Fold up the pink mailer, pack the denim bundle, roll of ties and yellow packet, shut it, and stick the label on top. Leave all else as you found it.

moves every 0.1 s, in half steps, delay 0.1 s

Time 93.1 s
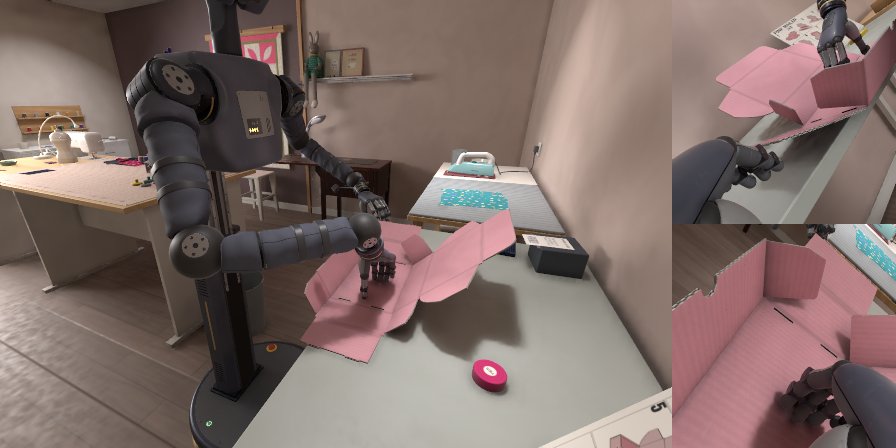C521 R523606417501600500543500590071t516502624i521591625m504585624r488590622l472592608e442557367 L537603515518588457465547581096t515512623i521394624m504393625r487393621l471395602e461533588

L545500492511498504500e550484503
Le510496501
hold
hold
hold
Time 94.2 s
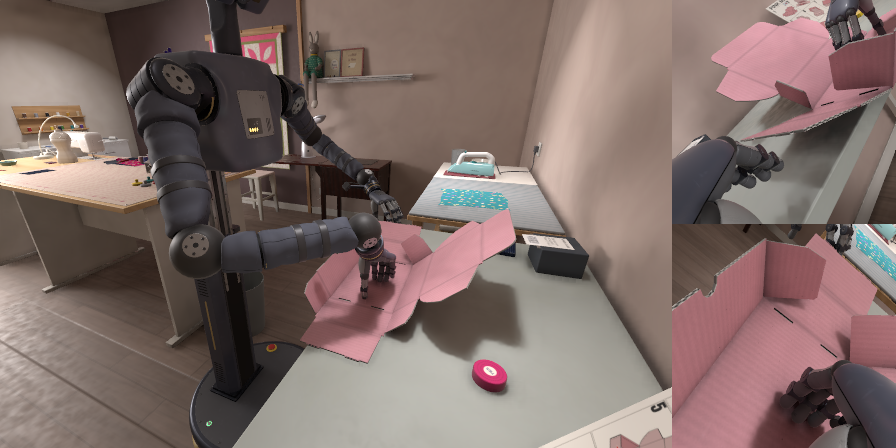C521 R523606417501600500543500590071t516502624i521591625m504585624r488590622l472592608e442557367 L544602508517591463462541583096t515512623i521394624m504394625r487393621l471395602e476529588

L487494434500496500500
L486492438
L484490437498496499500
L484490437
L482492437498498499500
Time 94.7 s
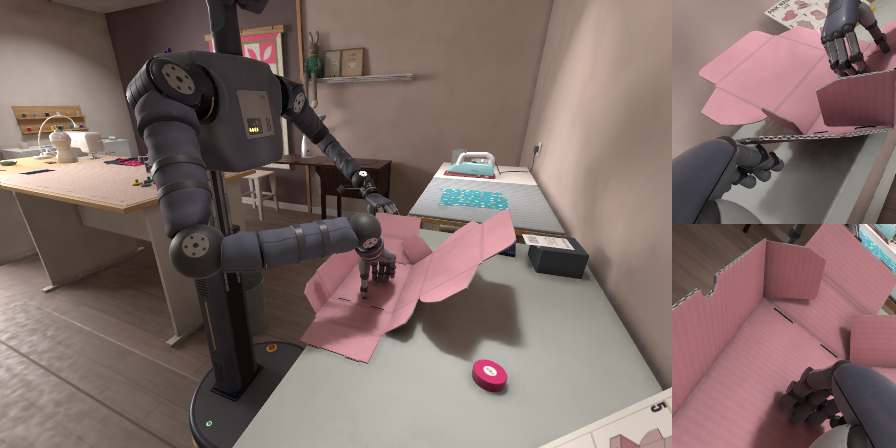C521 R523606417501600500543500590071t516502624i521591625m504585624r488590622l472592608e442557367 L540600493518591463460541582096t515512623i521394624m504394625r487393621l471395602e482528587

L483492439498498499500
L479494438500498500500
L479496440503496503500
L477498439507496505500
L477502437513498506500
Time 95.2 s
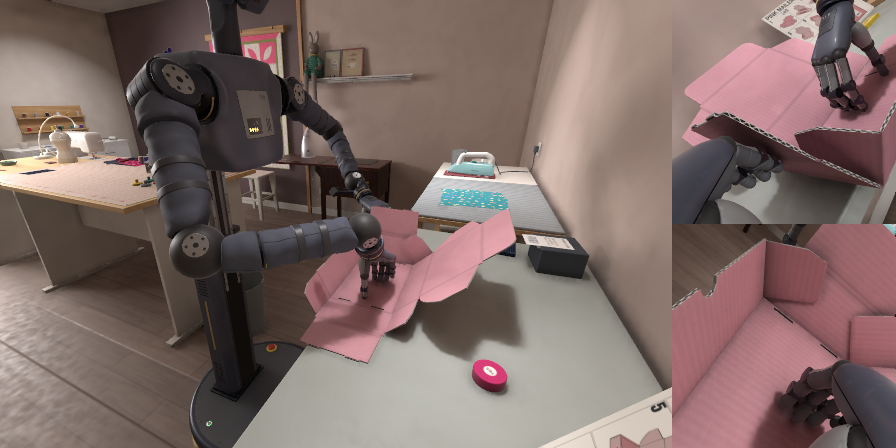C521 R523606417501600500543500590071t516502624i521591625m504585624r488590622l472592608e442557367 L534598478519591464457541581096t515512623i520395624m504394625r487393621l471395602e497524583

L478504435516500510500
L478504435519500511500
L482504443521502512500
L496498488518502510500i503497499
L513488541512500508500i504495498
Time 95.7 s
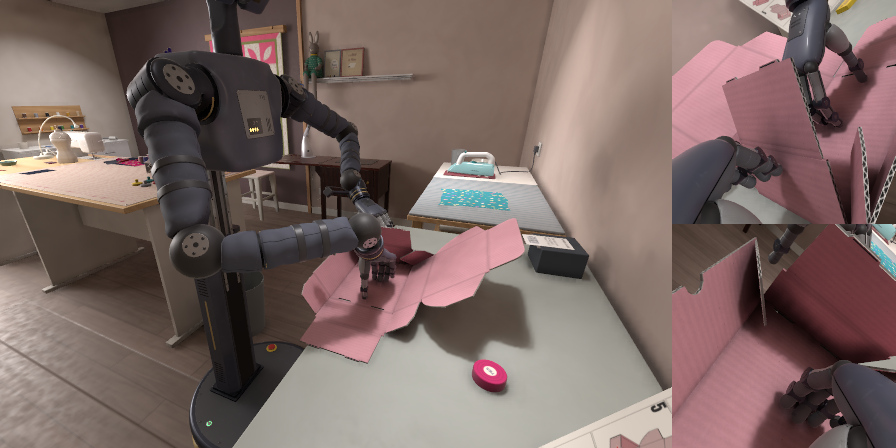C521 R523606418501600500543500590071t516502624i521591625m504585624r488590622l472592608e442557367 L528598465513597478453525585096t515512623i518397625m504394625r487393621l471395602e512526571

L524486572512496508500i504496499
L527490581512496508500i503498499
L532490579513498506500i502500500
L534490578513498506500i500502500
L535490576512498508500i499502501
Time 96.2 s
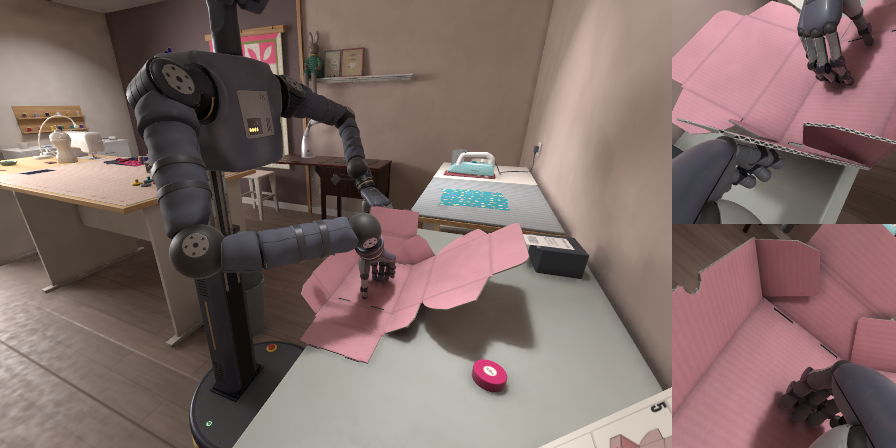C521 R523606417501600500543500590071t516502624i521591625m504585624r488590622l472592608e442557367 L533594485507599489450513586096t515512623i523392623m504394625r487393621l471395602e510512579

L533492571512498508500i498501501
L523494544
hold
hold
hold
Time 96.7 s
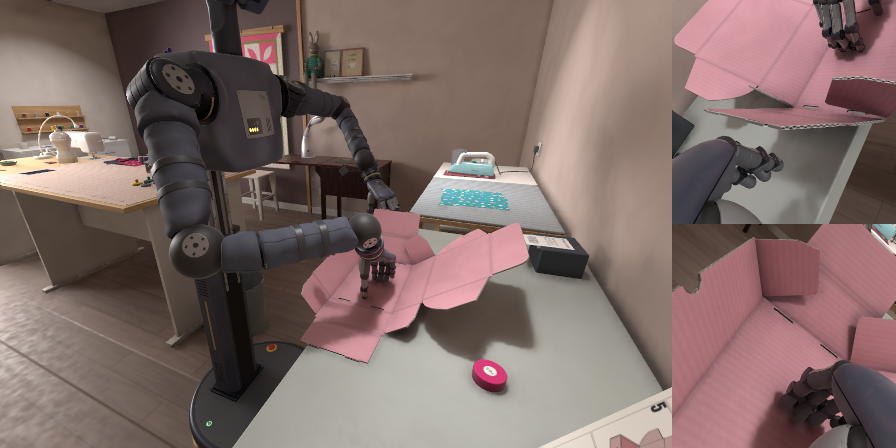C521 R523606417501600500543500590071t516502624i521591625m504585624r488590622l472592608e442557367 L538592497503600495448506585096t515512623i521394624m504394625r487393621l471395602e505503585

R494516494t499502501i500501501m500505502r500501500l500501500 L515476501508508503500t500492501i500508501m500509500r500509500l501506504
R494496492t499495501i500507501m500511502r500508501l500506498 L521448505513516506500t500489501i500512501m500513500r500513500l501509505
R494474492502502501500t499487499i500508500m500517501r500513500l500508496 L524430504514520507500t500486501i500513501m500513501r500512500
R486440480503506499500t500486498i500509499m500517500r500514499l500509496 L520420486511524506500t500494501i500502500m500501500l500506503
R476416466506510496500i500508498r500509499l500508496 L517410464507530505500t500480500i500509501m500505500r500505500l500506502e529484483
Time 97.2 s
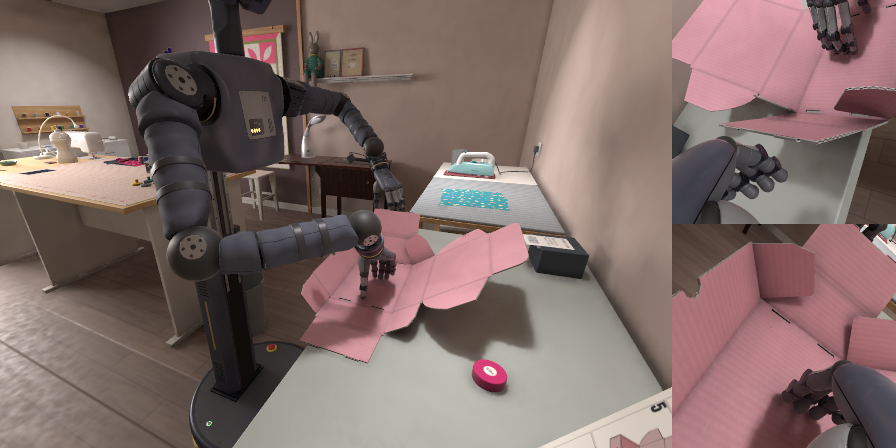C521 R523603416500600501544500590090t515494625i521599625m504600626r488600622l472598605e441556365 L542581498499600503458497591077t515499624i521407626m504407625r487406621l472404606e504499586

R466412452508512496500i500505499 L510420440503534503500t500497500i500501500m500501500
R464422439510514497500 L503440423501536503500t501484499i500509500m500506500
R469454417508516496500 L493470411499538502500t500507499i500500499m500502500
R473488402505516498500 L483490407497540501500
R475512394505516498500 L477500407496538501500e565512427
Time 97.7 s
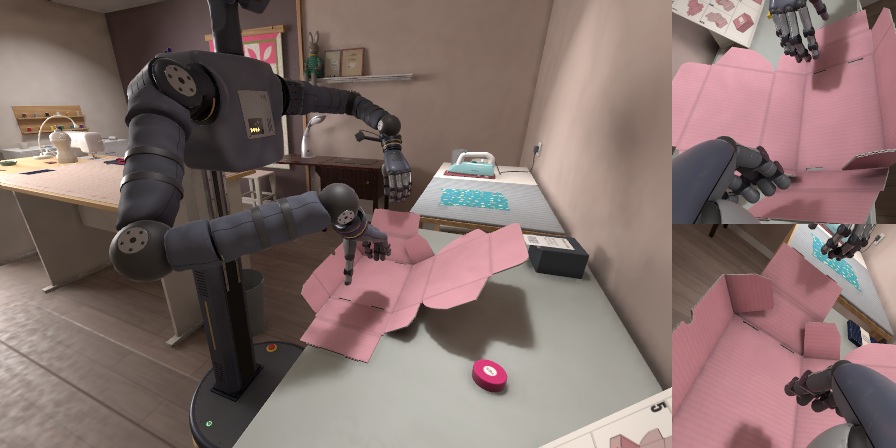C521 R515584399505600506555492583096t515488623i521606624m504606625r487607621l472604602e429549353 L543565480499600505490495599062t516489625i521413625m504411625r487410621l472409608e517498577

R479520391505518498500 L475500407496538501500e562508424
R480524392503518497500 L478500405496538501500i500499500
R482524392503516497500 L478504405496538501500
R489528392503516497500 L476516405496534501500
R502530397503516499500 L476530405496530501500
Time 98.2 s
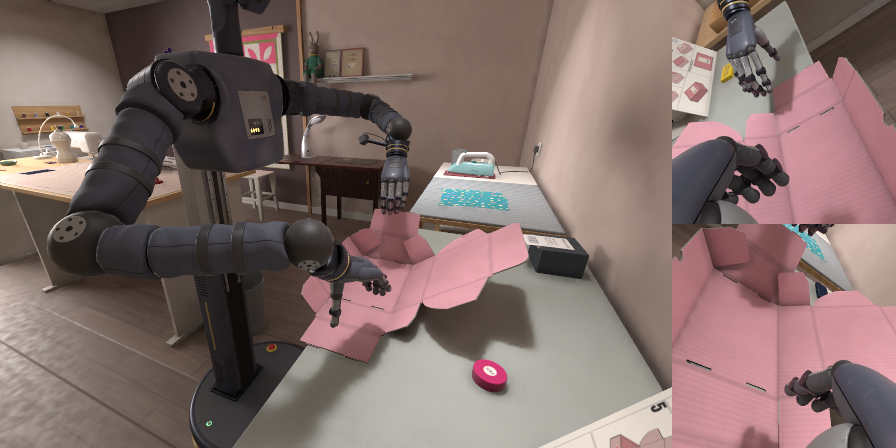C521 R510590371509599510566487574096t515488623i521606624m504606625r487607621l472604602e414543347 L537566455499600502525498597070t515496624i521411625m504411625r487410621l472409608e533501556

R537536418501512498500 L478556418496520499500e526538412
R572540440500510500500 L481580432498510499500e515542425
R592542456500508500500 L487598453e505548443
R593540464498506499500 L491604471e496554456
R560524480 L496608488e489556471
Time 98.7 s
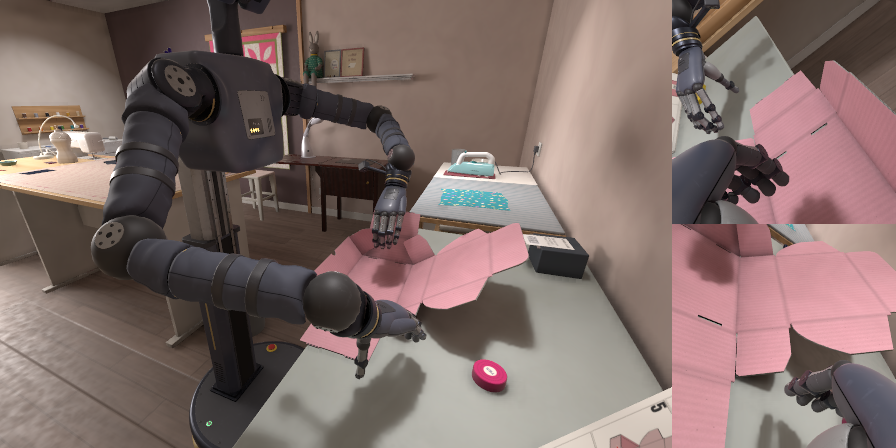C521 R524600352510599511573485566096t515488623i521606624m504606625r487607621l472604602e426545349 L532584436499600501538499593070t515496624i521411625m504411625r487410621l472409608e539512534

L497602497e486554480
R498498499 L496566501e489536490
L496522501
R500500500
hold
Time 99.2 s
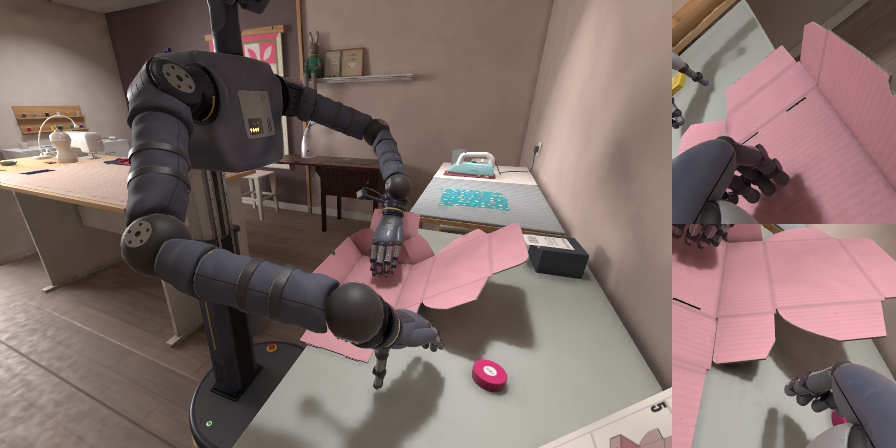C521 R529602350511599509574486566096t515488623i521606624m504606625r487607621l472604602e435546351 L531601435500600501537500593070t515496624i521411625m504411625r487410621l472409608e537522529

hold
hold
L497498501
R499500502 L497496503
hold
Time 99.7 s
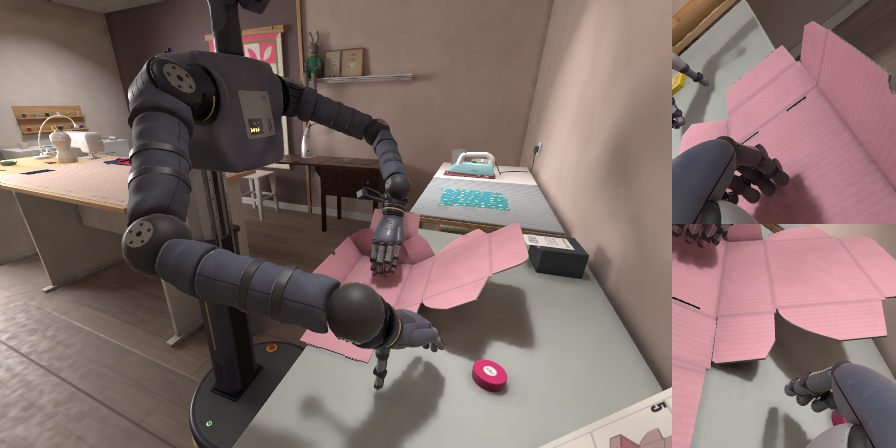C521 R529602350511599509574486566096t515488623i521606624m504606625r488607621l472604602e435546352 L531601435500600501537500593070t515496624i521411625m504411625r487410621l472409608e537522529

L499498502
hold
hold
hold
Le491518507
Le480540514
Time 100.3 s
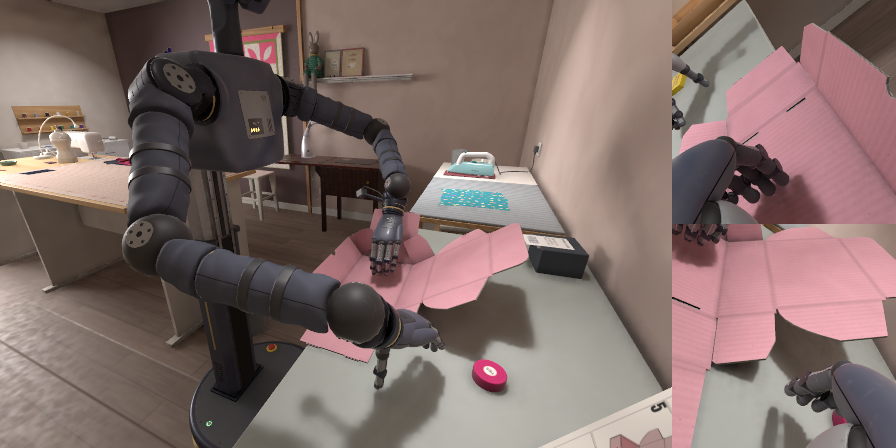C521 R529602351511599509574486566096t515488623i521606624m504606625r487607621l472604602e435546352 L531601436500600501537500593070t515496624i521411625m504411625r487410621l472409608e537522529

Le471554515
Le468556514
Le465556509
Le464556507
Le463554502
